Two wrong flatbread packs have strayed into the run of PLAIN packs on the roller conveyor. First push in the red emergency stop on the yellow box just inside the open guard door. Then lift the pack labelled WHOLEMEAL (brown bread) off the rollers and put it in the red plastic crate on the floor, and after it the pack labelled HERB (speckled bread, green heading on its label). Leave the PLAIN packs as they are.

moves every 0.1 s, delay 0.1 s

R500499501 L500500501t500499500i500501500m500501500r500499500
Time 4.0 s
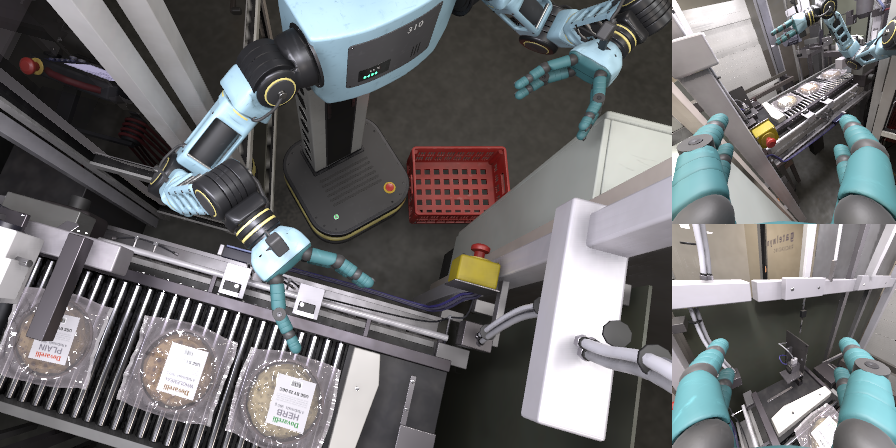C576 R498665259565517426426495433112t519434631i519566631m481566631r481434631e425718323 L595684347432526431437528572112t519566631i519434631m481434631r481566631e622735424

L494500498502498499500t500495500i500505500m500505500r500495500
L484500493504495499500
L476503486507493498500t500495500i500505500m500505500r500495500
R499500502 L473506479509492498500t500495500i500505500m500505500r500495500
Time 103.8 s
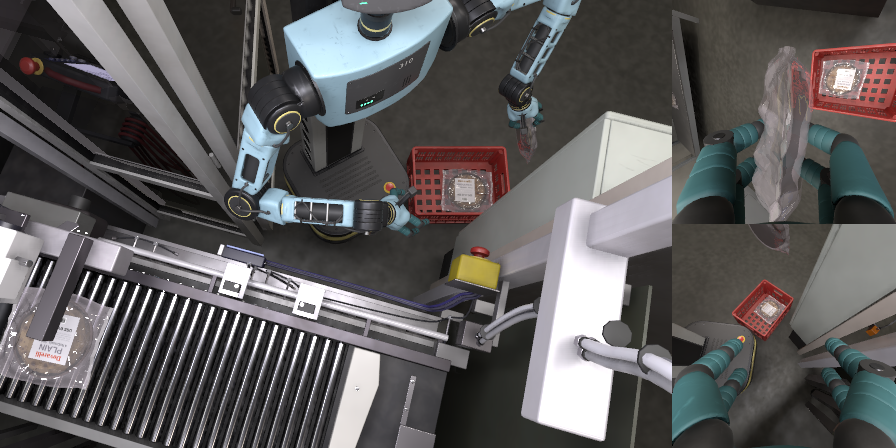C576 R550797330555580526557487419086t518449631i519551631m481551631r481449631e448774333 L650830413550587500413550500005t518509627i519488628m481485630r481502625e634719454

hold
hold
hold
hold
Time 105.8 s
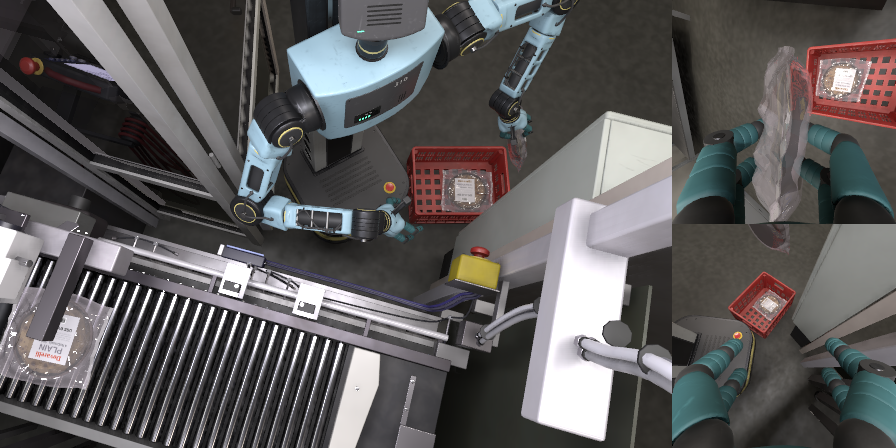C576 R550817330555580526557487419086t518449631i519551631m481551631r481449631e448792334 L650851413550587500413550500005t518509627i519488628m481485631r481502625e634739454

R499525501e501527500 L499524500e500526500
R499527501e500527500 L499525500e500527500
R499526501e500527500 L499524501e500526500
R499526500e500527499 L499524501e500526500
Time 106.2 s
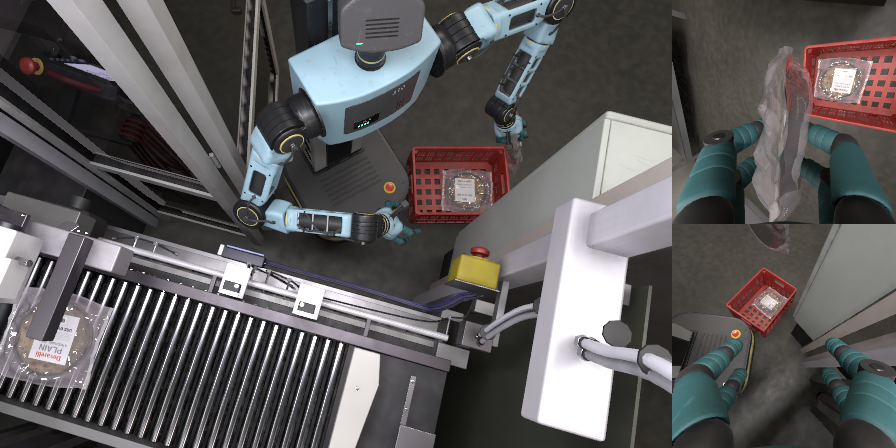C576 R550826330555580526557487419086t518449631i519551631m481551631r481449631e448801334 L650860413550587500413550500005t518509627i519488628m481485630r481502625e634748454

R499527500e500527500 L499525501e500527500
R499527500e500527500 L499525500e500527500
R499526500e500527500 L499525500e500527500
R499525500e501527500 L499524500e500526500
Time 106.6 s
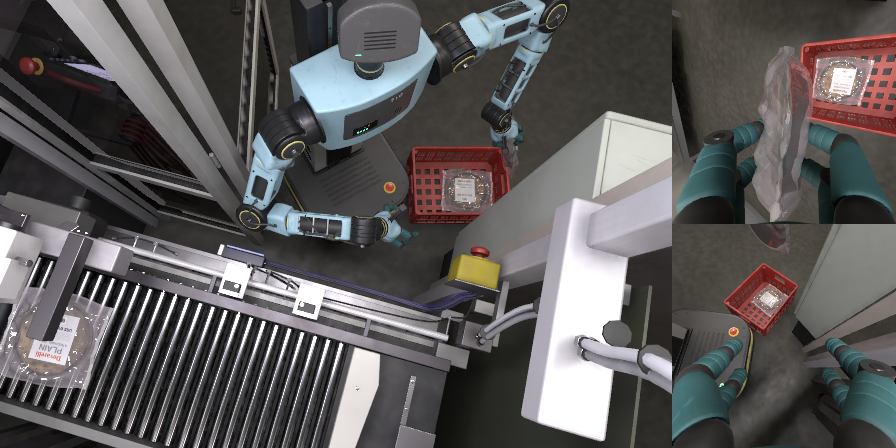C576 R550835330555580526557487419086t518449631i519551631m481551631r481449631e448810334 L650869413550587500413550500005t518509627i519488628m481485630r481502625e634757454

R499525500e501527499 L499524500e500526500
R499527500e500527500 L499525500e500527500
R499526501e500527500 L499525500e500527500
R499527501e500527500 L499526500e500527500
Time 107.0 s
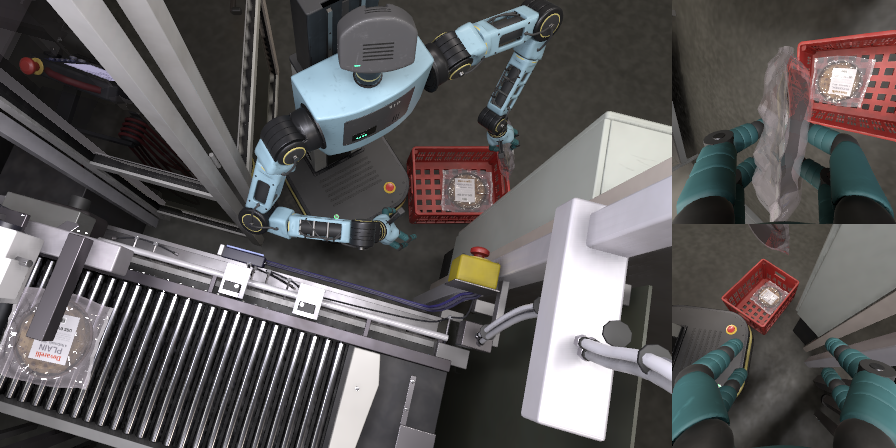C576 R550844330555579526557487419086t518449631i519551631m481551631r481449631e448818334 L650877413550587500413550500005t518509627i519488628m481485631r481502625e634765454

R499526500e500527500 L499524500e500526499
R499526500e500527500 L499525500e500526500
R499526500e500527500 L499525501e500526500
R499526500e500527500 L499525501e500527500
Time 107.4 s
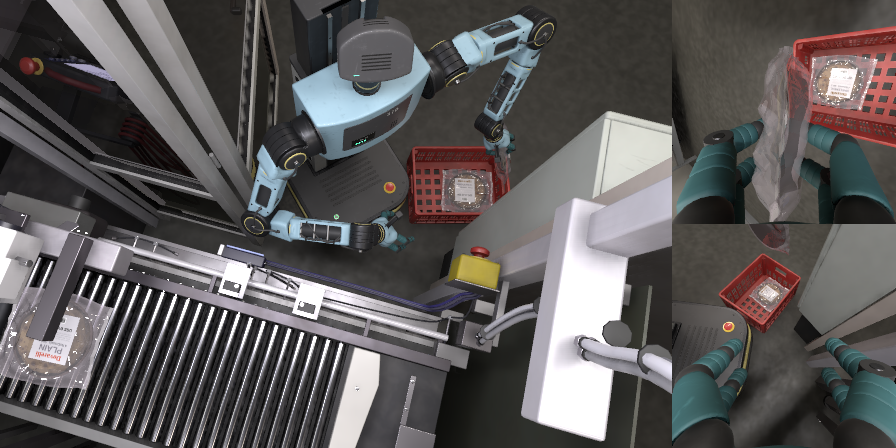C576 R550853330555579526557487419086t518449631i519551631m481551631r481449631e448827334 L650886413550587500413550500005t518509627i519488628m481485631r481502625e634774454

R499526500e500527500 L499524500e500526500
R499526500e500527500 L499524500t501475485e500526500
R499526500e500527499 L499524500e500526500
R499527501e500527500 L499526500e500528500
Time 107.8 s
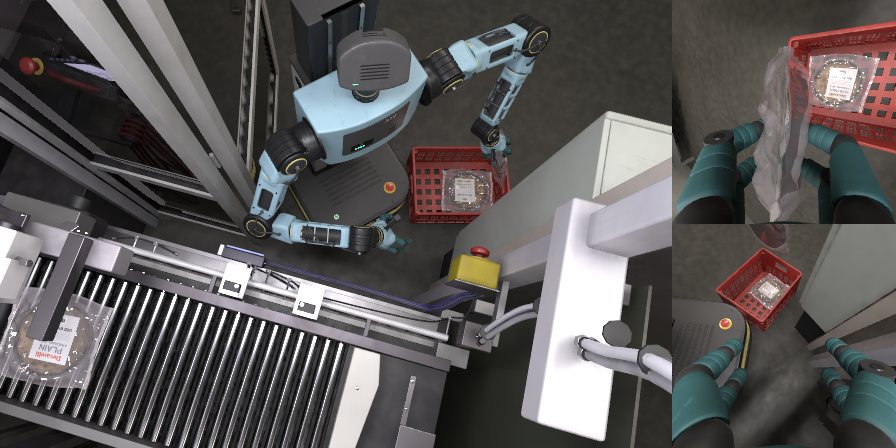C576 R550861330555579526557487419086t518449631i519551631m481551631r481449631e448836334 L650895413550587500413550500005t518509627i519488628m481485631r481502625e634783454

R499526501e500527500 L499525500e500527500
R499526500e500527500 L499525500e500526500
R499524500e501527499 L499522501e501524499
R499520500e501527498 L499519501m500542467e501520499
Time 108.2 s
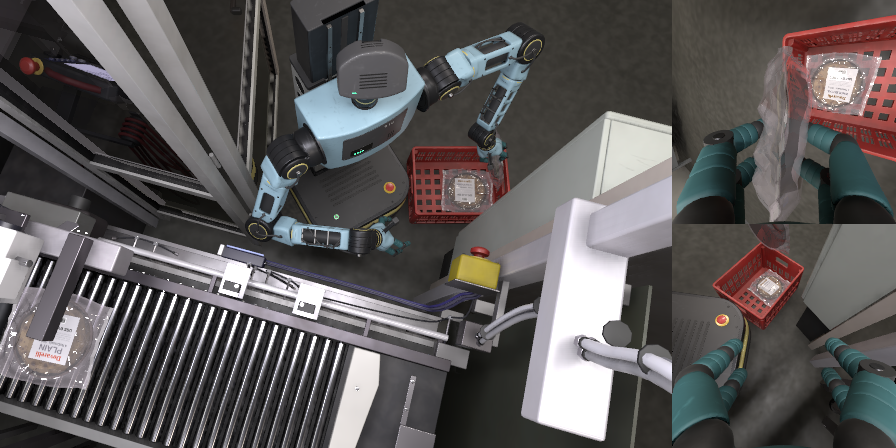C576 R550870330555580526557487419086t518449631i519551631m481551631r481449631e448845334 L650904413550587500413550500005t518509628i519488628m481485631r481502625e634792454

R499515500e501521498 L499514500e501516499
R499510500e501514499 L499509500
hold
hold
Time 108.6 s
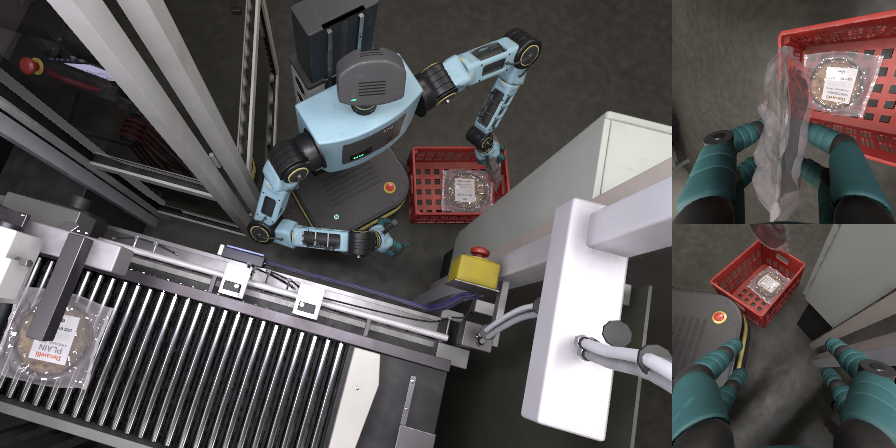C576 R550875330555580526557487419086t518449631i519551631m481551631r481449631e448852334 L650909413550587500413550500005t518509628i519487628m481485631r481502625e634797454

hold
hold
hold
hold
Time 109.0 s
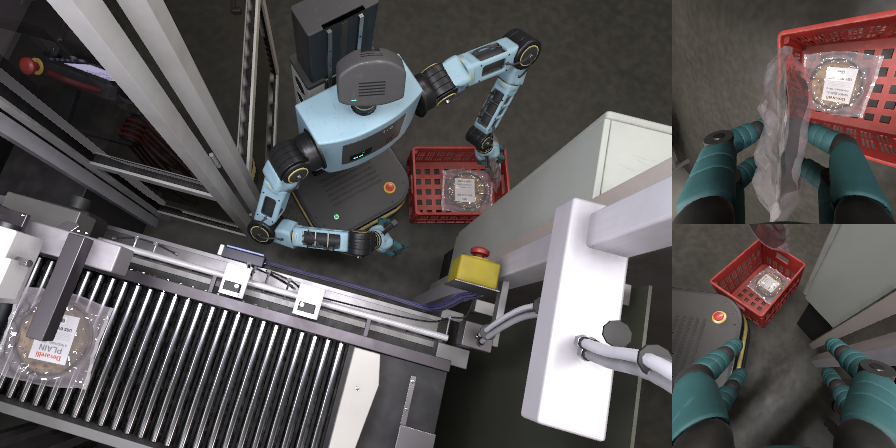C576 R550875330555580526557487419086t518449631i519551631m481551631r481449631e448853334 L650909413550587500413550500005t518509628i519487628m481485630r481502625e634798454

Lr500468475
hold
hold
hold
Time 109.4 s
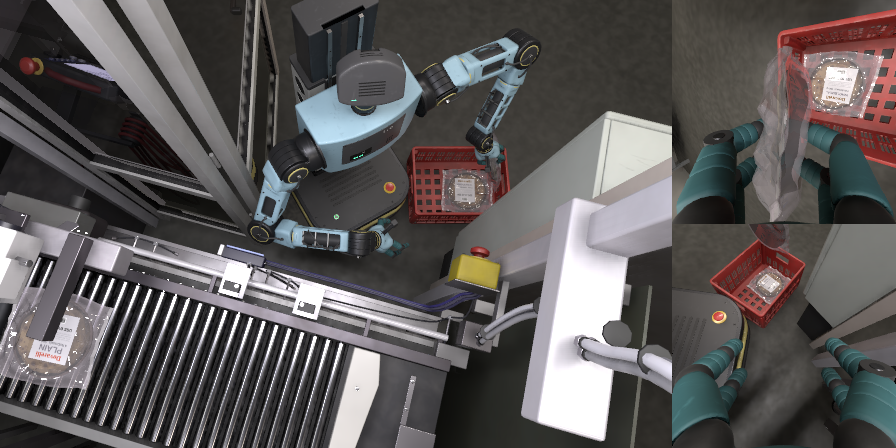C576 R550875330555580526557487419086t518449631i519551631m481551631r481449631e448853334 L650909413550587500413550500005t518509628i519487628m481485630r481502625e634798454

Lr500468474
hold
hold
hold
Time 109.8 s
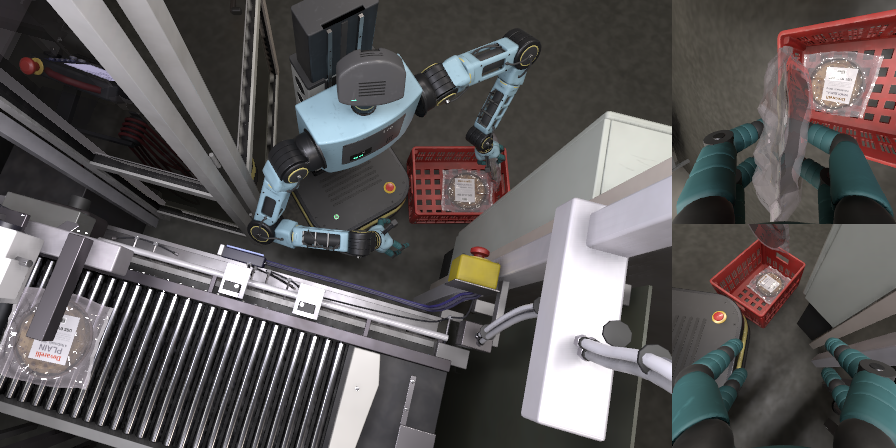C576 R550875330555580526557487419086t518449631i519551631m481551631r481449631e448853334 L650909413550587500413550500005t518509628i519487628m481485631r481502625e634798454

hold
hold
hold
hold
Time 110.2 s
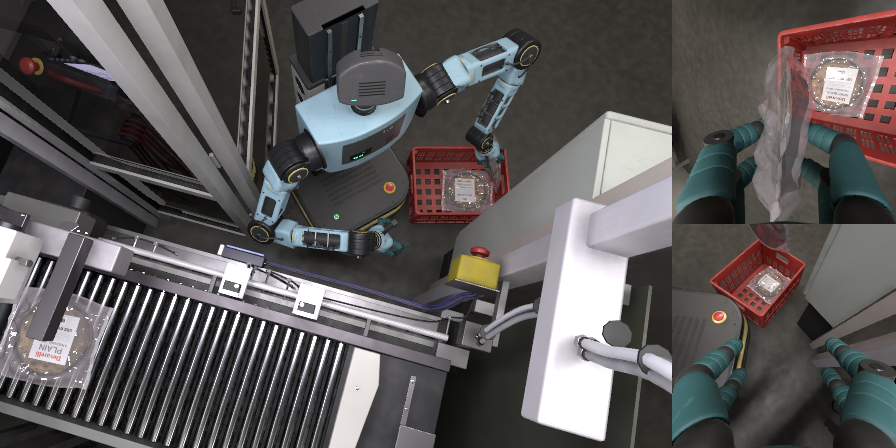C576 R550875330555580526557487419086t518449631i519551631m481551631r481449631e448853334 L650909413550587500413550500005t518509628i519487628m481485631r481502625e634798454

hold
hold
hold
hold
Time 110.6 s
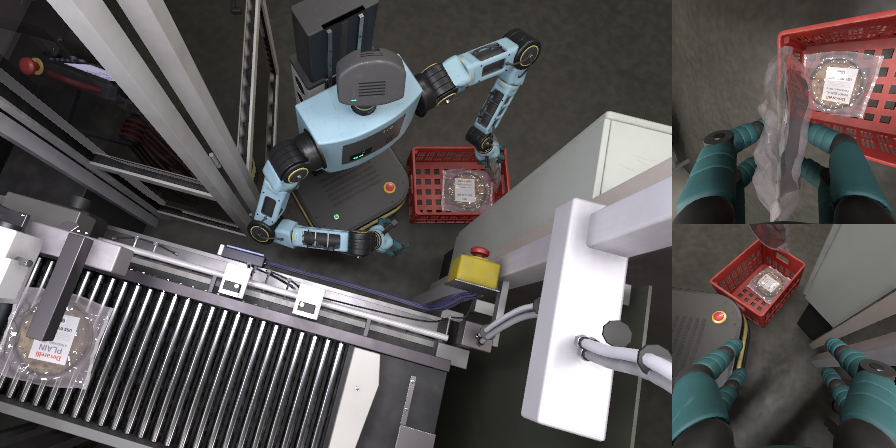C576 R550875330555580526557487419086t518449631i519551631m481551631r481449631e448853334 L650909413550587500413550500005t518509628i519487628m481485631r481502625e634798454

hold
hold
hold
hold
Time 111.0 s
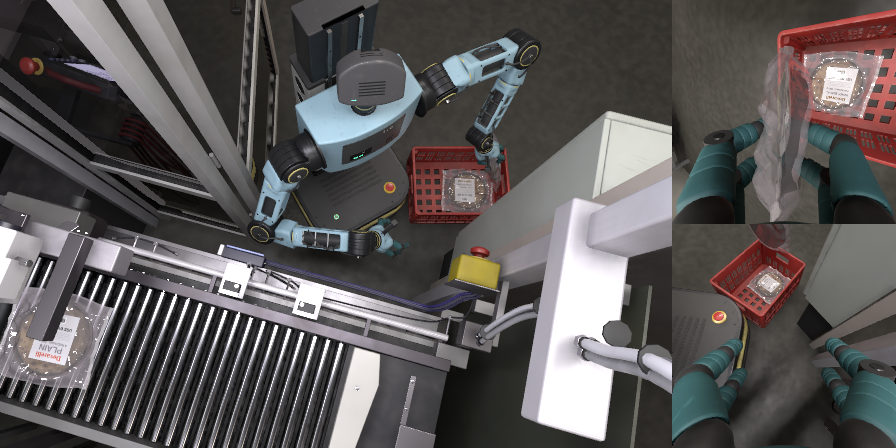C576 R550875330555580526557487419086t518449631i519551631m481551631r481449631e448853334 L650909413550587500413550500005t518509628i519487628m481485631r481502625e634798454

hold
hold
hold
hold
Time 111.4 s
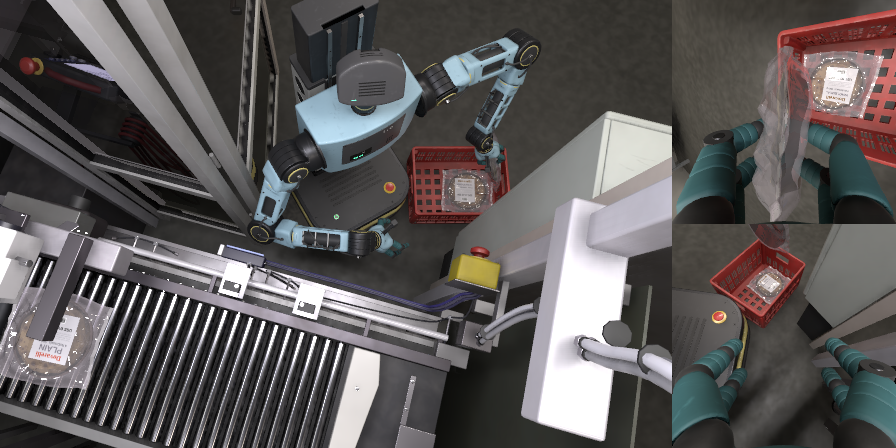C576 R550875330555580526557487419086t518449631i519551631m481551631r481449631e448853334 L650909413550587500413550500005t518509628i519487628m481485630r481502625e634798454

hold
hold
hold
hold
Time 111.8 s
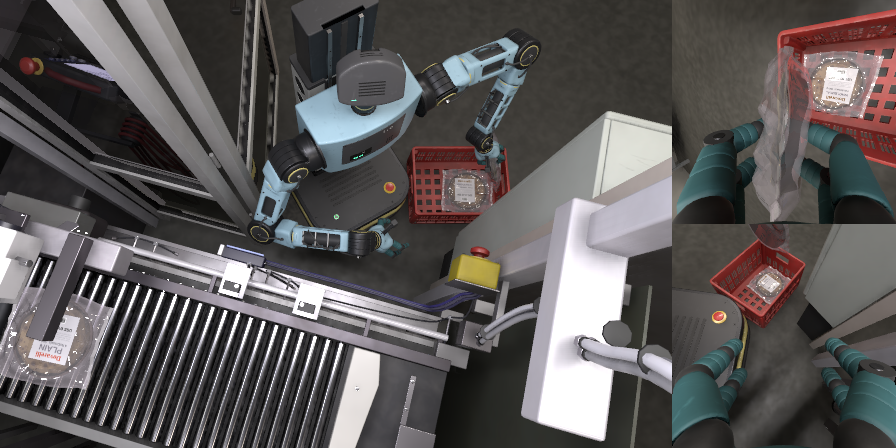C576 R550875330555580526557487419086t518449631i519551631m481551631r481449631e448853334 L650909413550587500413550500005t518509628i519487628m481485631r481502625e634798454

hold
hold
hold
L501511500500500498500
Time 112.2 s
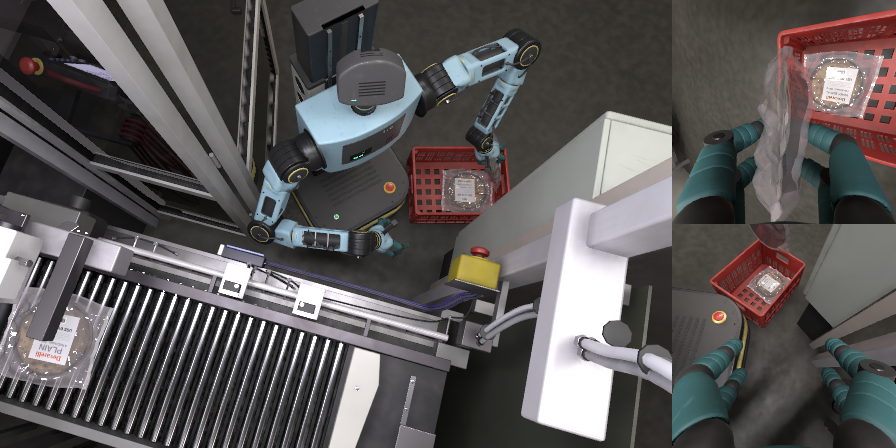C576 R550875330555580526557487419086t518449631i519551631m481551631r481449631e448853334 L650909413550587500413550500005t518509628i519487628m481485630r481502625e634798454

L504525500500500497500
L506542500500500496500
L508552500500500495500
L508559500500500495500
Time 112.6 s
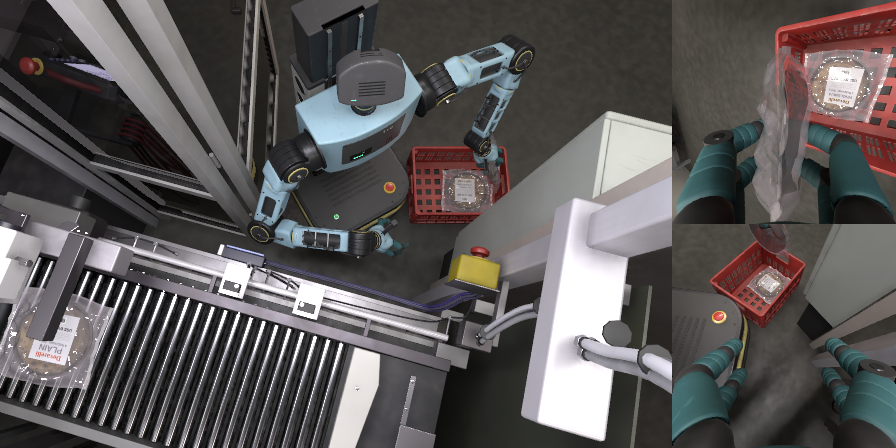C576 R550875330555580526557487419086t518449631i519551631m481551631r481449631e448853334 L652918413552585500415552500005t518509628i519487628m481485630r481502625e633806455

L508563500500500495500
L506563500500500494500
L502561500500500493500
L494554501500500493500
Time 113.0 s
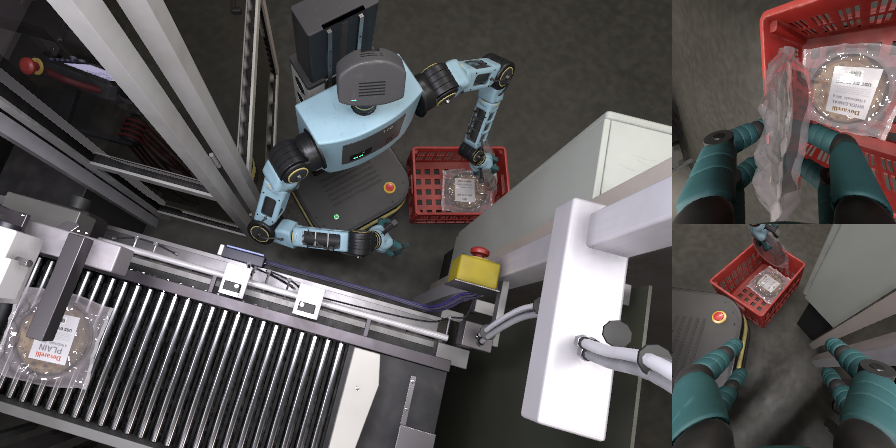C576 R550875330555580525557487419086t518449631i519551631m481551631r481449631e448853334 L655939413557582500418557500005t518509628i519487628m481485631r481502625e626826453

L485547501500500492500e470546482
L479539500500500492500
L476533500500501492500
L476530499500500493500
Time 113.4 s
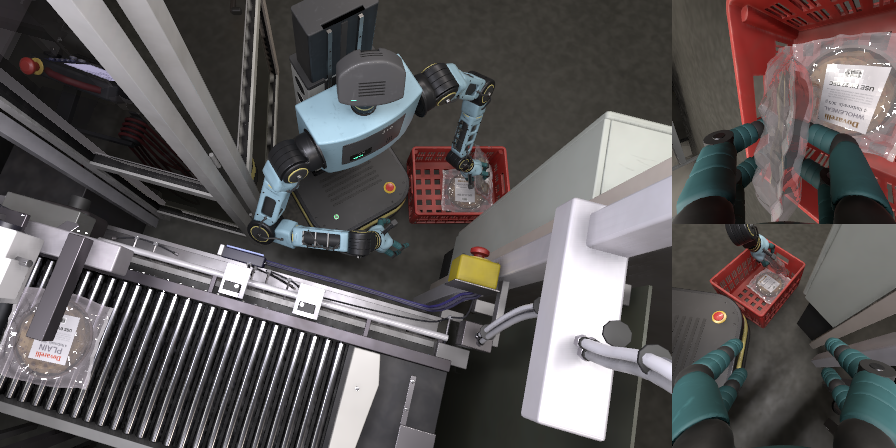C576 R550875330555580526557487419086t518449631i519551631m481551631r481449631e448853334 L651955413563577501423563500005t518509628i519487628m481485630r481502625e616843448

L476528500500500493500
L478527500500500494500
L479526500500500495500
L482524500500500495500
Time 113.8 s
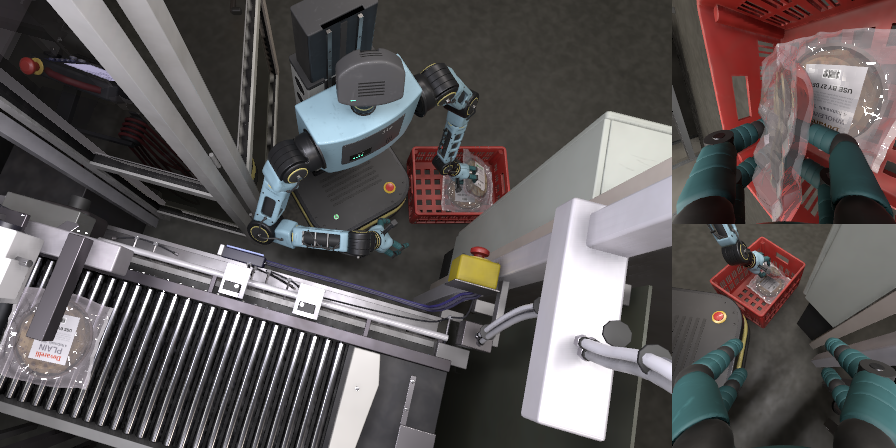C576 R550875330555579526557487419086t518449631i519551631m481551631r481449631e448853334 L644964413569572500428569500005t518509628i519488628m481485631r481502625e606853442

L484521500500500496500
L490514500
Li500537473
Lt500474484
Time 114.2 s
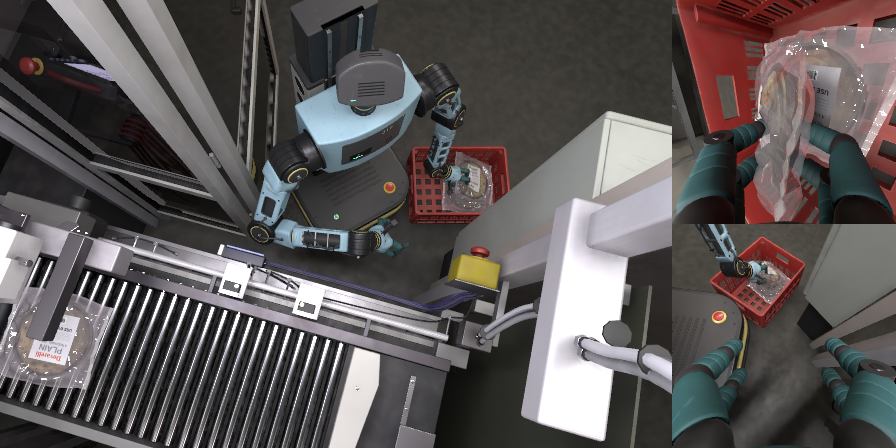C576 R550875330555579526557487419086t518449631i519551631m481551631r481449631e448853334 L639971413572569500431572500005t519509628i519488628m481485631r481503626e597859434

R500500501
hold
hold
Lm500543467
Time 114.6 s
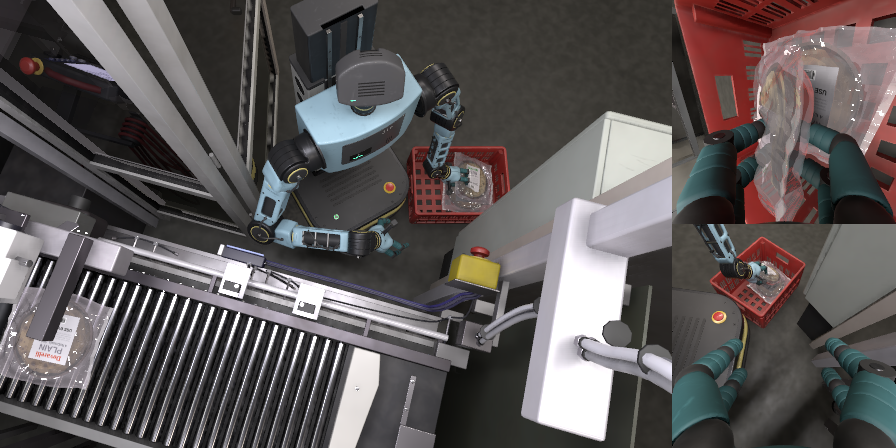C576 R550876330555579526557487419086t518449631i519551631m481551631r481449631e448853334 L639971413573569500431573500005t519509628i519488628m481484631r481503626e596860433

Lr500467473
hold
Lt500476486i500535476m500541470r500469476
Lt500496501i500515496m500522492r500490498
Lt500530507i500473508m500477505r500535510
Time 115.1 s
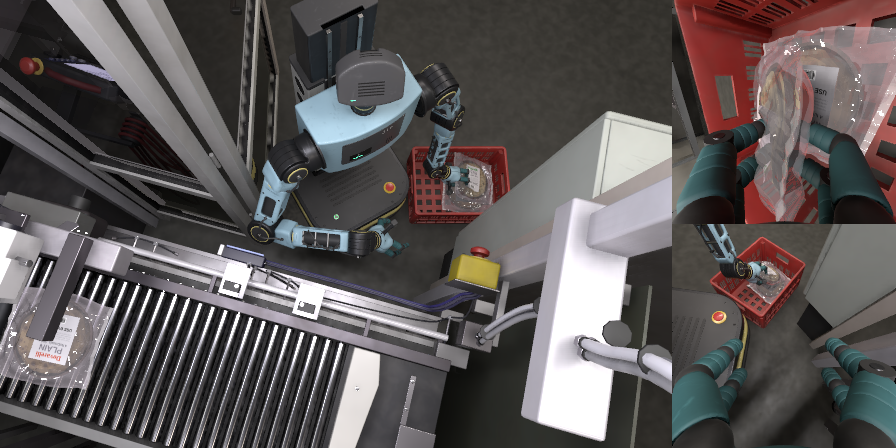C576 R550876330555579526557487419086t518449631i519551631m481551631r481449631e448853334 L639971413573569500431573500005t519509629i519488628m481484631r481503627e596860433

Lt500554502i500448503m500452500r500556505
Lt500553496i500445498m500448496r500559496
Lt500537493i500454492m500460493r500550488
Lt500512496i500482495m500484495r500534486
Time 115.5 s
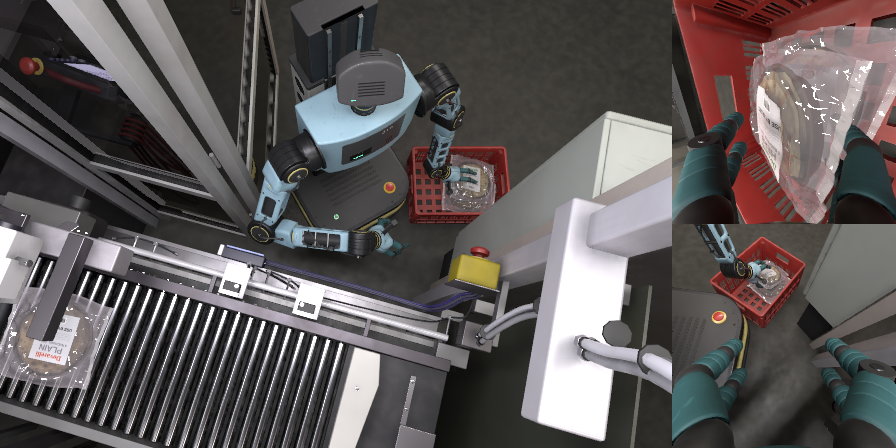C576 R550876330555579526557487419086t518449631i519551631m481551631r481449631e448853334 L639971413572569500431572500105t518562632i519441634m481441633r481559633e596860433

Lt501500500i500498499m500497499r500521489
L497499500500500501500t500496501r500510494
L490500500500500504500t500497502m500502501r500492505
L482501500500500508500t500497502r500484509
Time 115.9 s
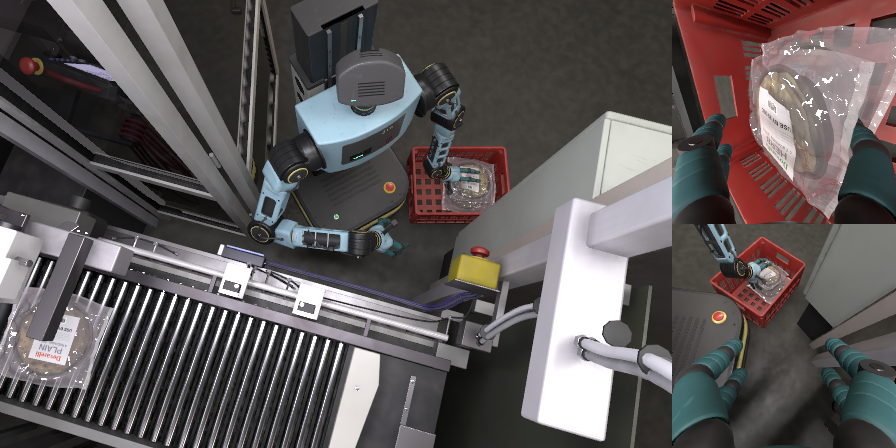C576 R550876330555579526557487419086t518449631i519551631m481551631r481449631e448853334 L639971413572569500431572500112t519567630i519432631m481433631r481584621e596859433

L476502500500500511500t500498501r500483509
L474500501500500512500i500501500
L472495500499500513500
L473487501499500513500
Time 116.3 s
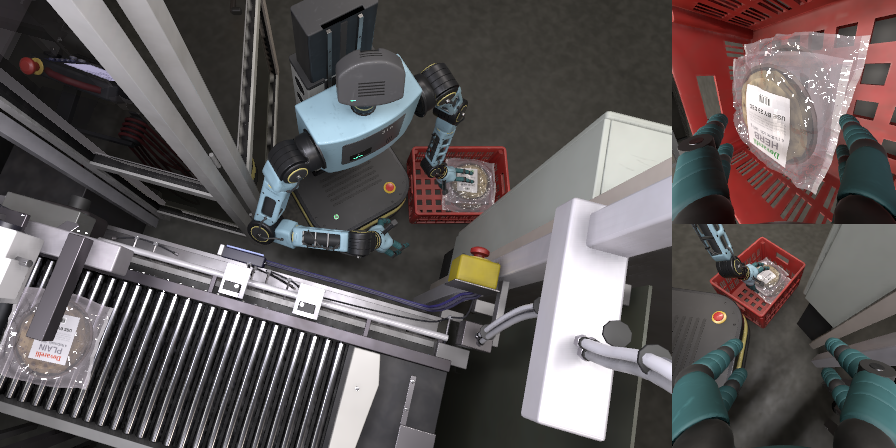C576 R550876330555579526557487419086t518449631i519551631m481551631r481449631e448853334 L631972413563577501423563500112t519565631i519434631m481434631r481568631e598858438

L478472500500500511500e527476528
L483459500500500509500t500501500e532470529
L487449501500500507500r500499500e534465528
L491445501500500505500e532463525
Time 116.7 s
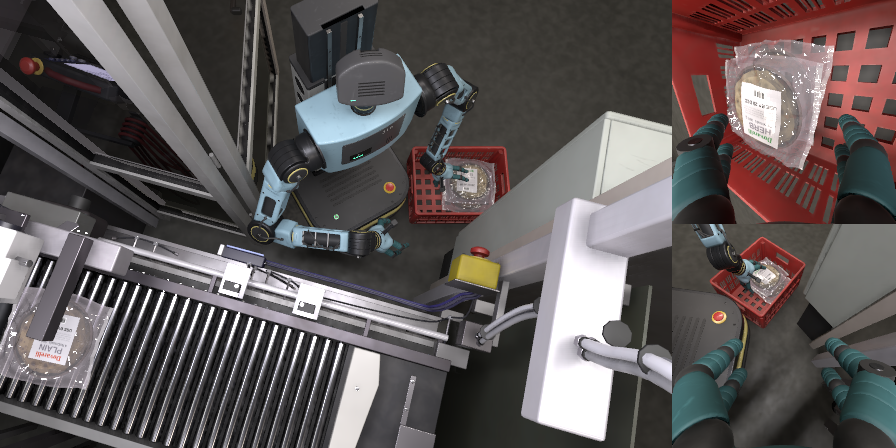C576 R550876330555579526557487419086t518449631i519551631m481551631r481449631e448853334 L623962413553585500415553499112t519566631i519434631m481434631r481567631e606851447

L495443501e530463521
L497441501e528462517
L499440500e527461513
L500440500
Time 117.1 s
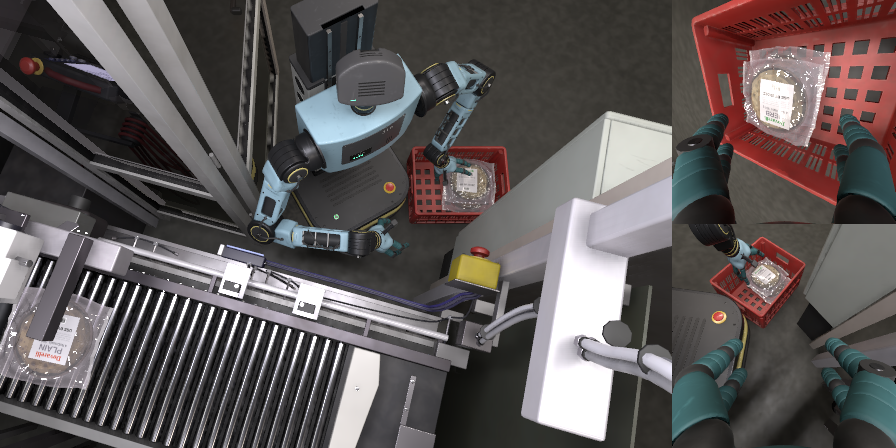C576 R550876330555579526557487419086t518449631i519551631m481551631r481449631e448853334 L621944413550587500413550500112t519566631i519434631m481434631r481566631e616839455

L500441500
L500445500
L500451500
L500462501
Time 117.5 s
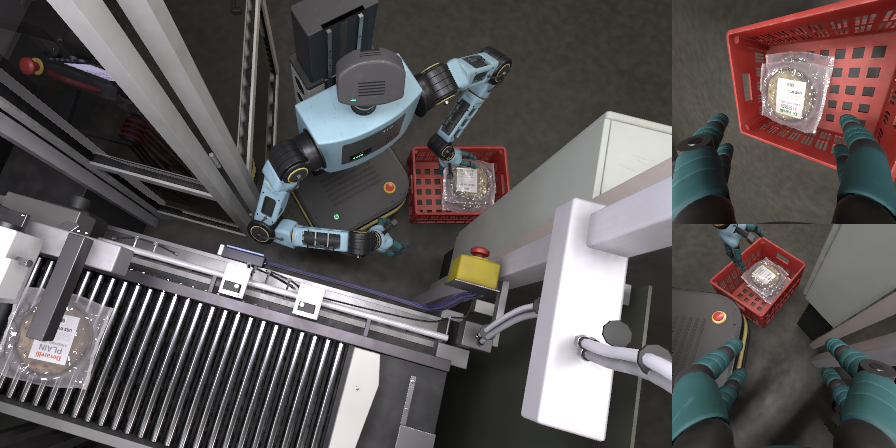C576 R550876330555579526557487419086t518449631i519551631m481551631r481449631e448853334 L621925413550587500413550500112t519566631i519434631m481434631r481566631e624826458

L500476500
L501488500
hold
hold
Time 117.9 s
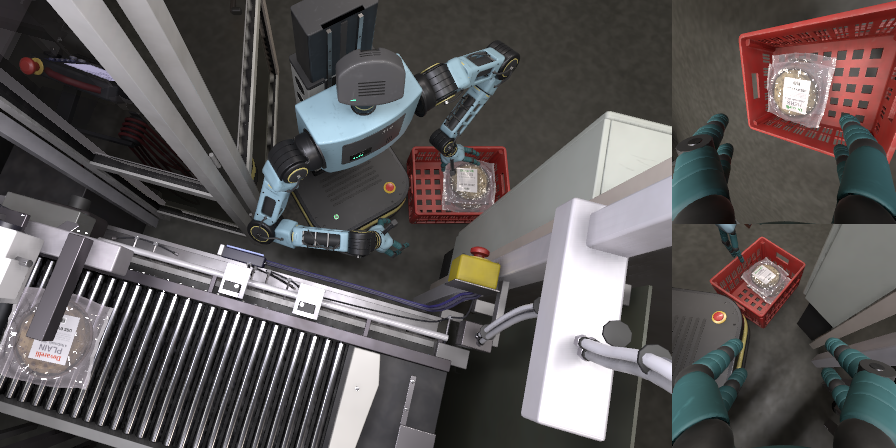C576 R550876330555579526557487419086t518449631i519551631m481551631r481449631e448853334 L621917413550586500414550500112t519566631i519434631m481434631r481566631e628818458

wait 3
L500501501
hold
L500501501
hold
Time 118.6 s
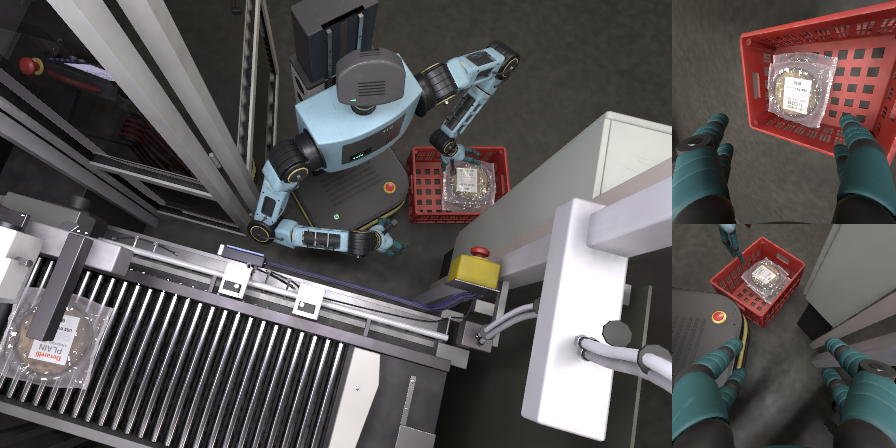C576 R550876330555579526557487419086t518449631i519551631m481551631r481449631e448853334 L621917413551586500414551500112t519566631i519434631m481434631r481566631e628818458

hold
hold
hold
hold
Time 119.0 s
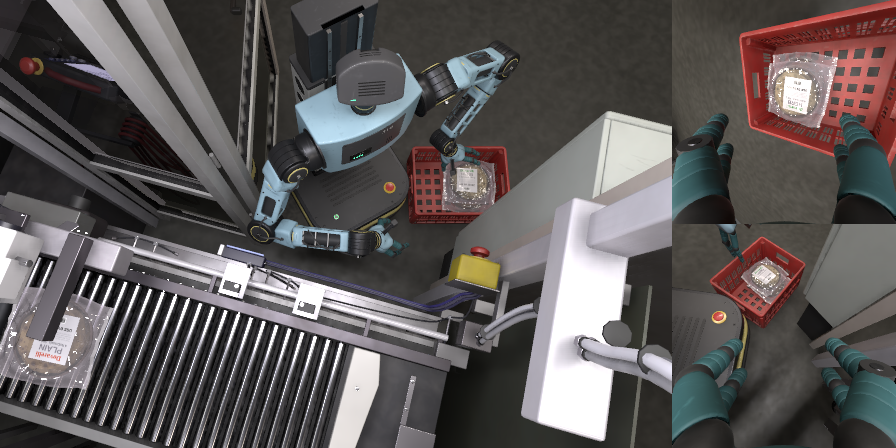C576 R550876330555579526557487419086t518449631i519551631m481551631r481449631e448853334 L621917413551586500414551500112t519566631i519434631m481434631r481566631e627819458

hold
hold
hold
hold
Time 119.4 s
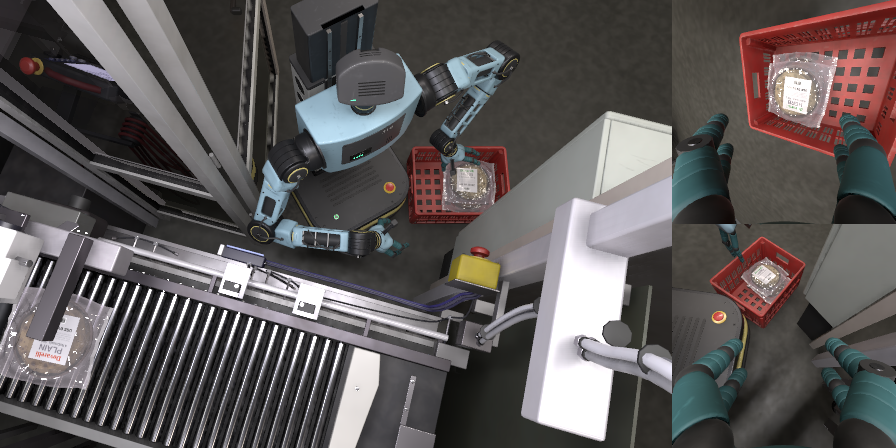C576 R550876330555579526557487419086t518449631i519551631m481551631r481449631e448853334 L621917413551586500414551500112t519566631i519434631m481434631r481566631e627819458

done
